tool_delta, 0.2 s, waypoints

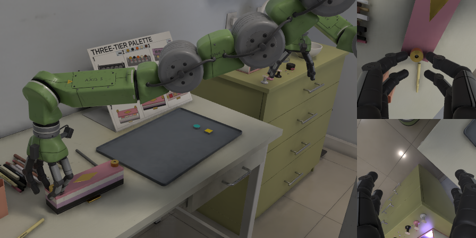R 442 491 1425, 0 100 0, -100 0 -2, 126, tips 18 -74 147, 18 74 147, -18 74 147, -18 -74 147. L -281 623 842, -3 100 -6, 90 0 -44, 29, tips 18 23 147, 18 -22 147, -18 -22 147, -18 22 146. Base. Camera 695, 3 44 90, 100 -6 0

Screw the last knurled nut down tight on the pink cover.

R500500500500500500500 L503508499496500441499t500500500i500500500m500500500r500500500 B500500500
